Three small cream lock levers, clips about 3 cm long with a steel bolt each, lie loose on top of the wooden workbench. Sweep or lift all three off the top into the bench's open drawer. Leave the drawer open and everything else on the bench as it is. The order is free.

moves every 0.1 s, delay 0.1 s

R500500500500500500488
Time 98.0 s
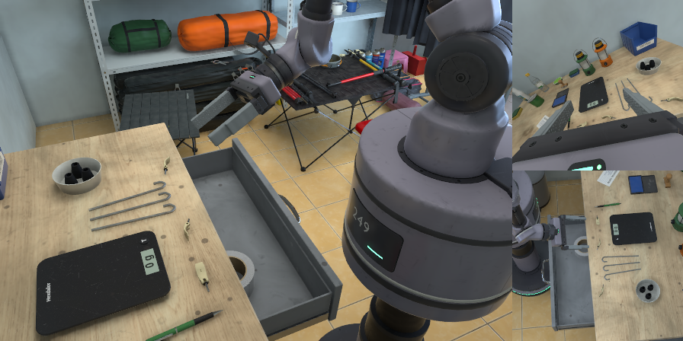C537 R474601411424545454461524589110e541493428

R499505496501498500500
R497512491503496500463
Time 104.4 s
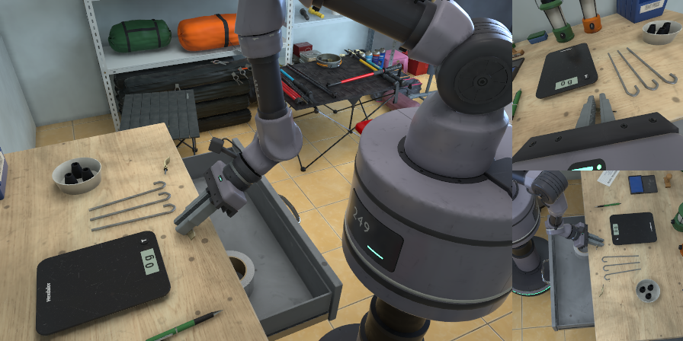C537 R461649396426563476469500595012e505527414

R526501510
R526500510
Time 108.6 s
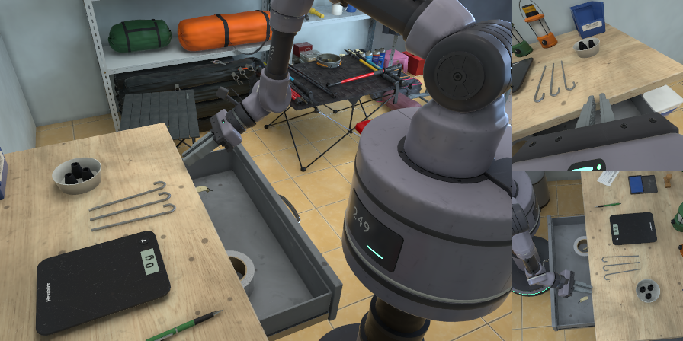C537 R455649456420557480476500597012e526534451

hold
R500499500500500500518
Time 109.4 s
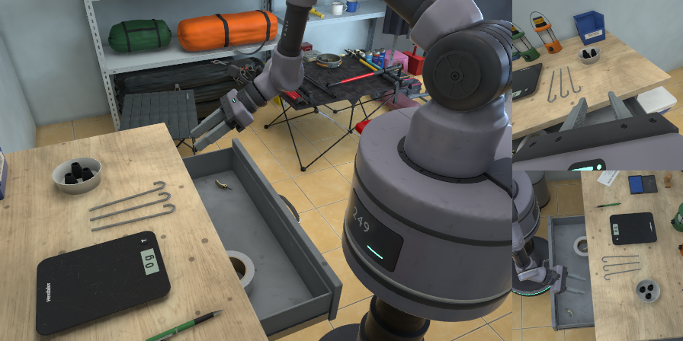C537 R464633458420557480476499597067e535519450

R506487502
hold
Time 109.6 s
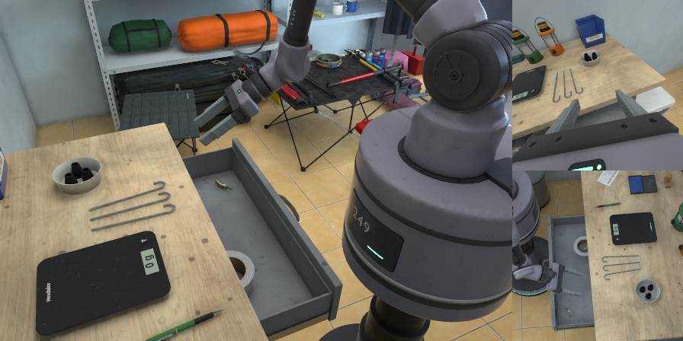C537 R465629458420557480475500597080e537516450

hold
R500500500
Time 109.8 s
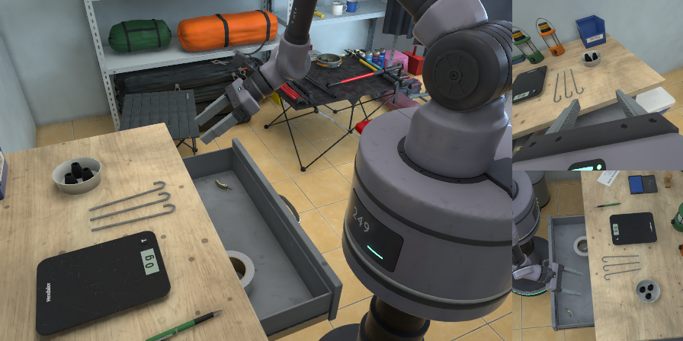C537 R465629458420557479475500597080e537516450

hold
hold
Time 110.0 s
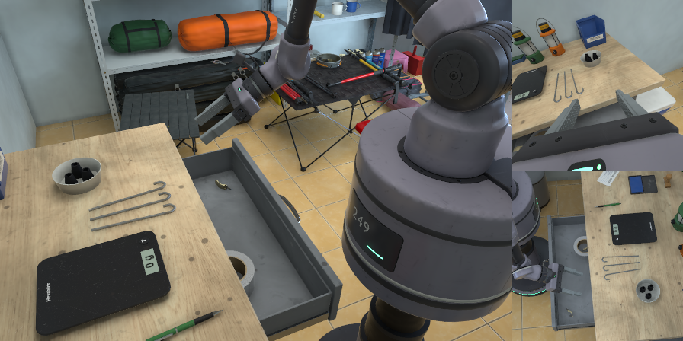C537 R465629459420557479475500597080e537516450

hold
hold
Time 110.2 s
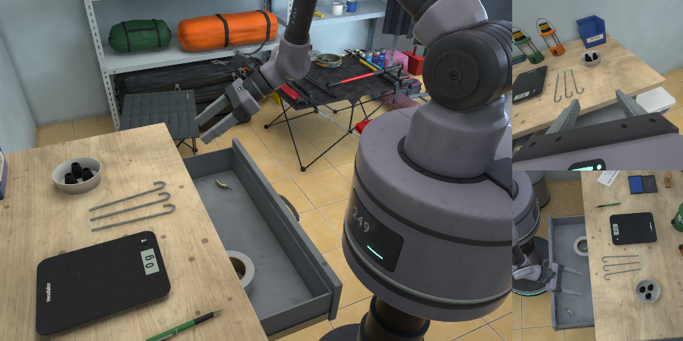C537 R465629459420557479475500597080e537516450

hold
hold
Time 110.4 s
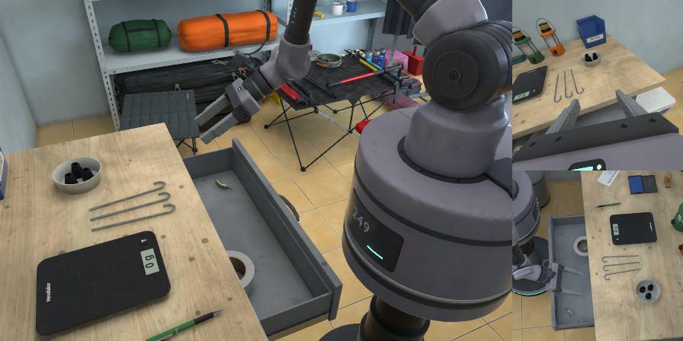C537 R465629459420557479475500597080e537516450

hold
hold
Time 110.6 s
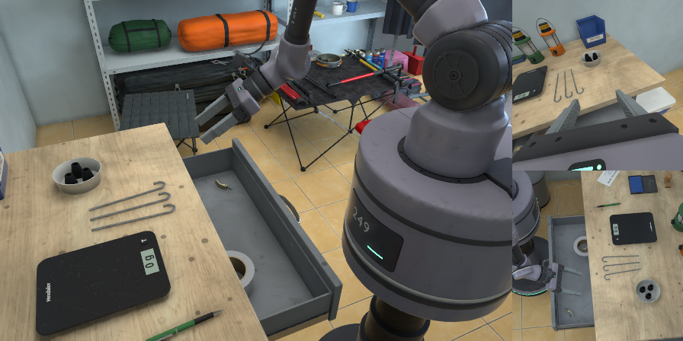C537 R465629458420557479475500597080e537516450

done
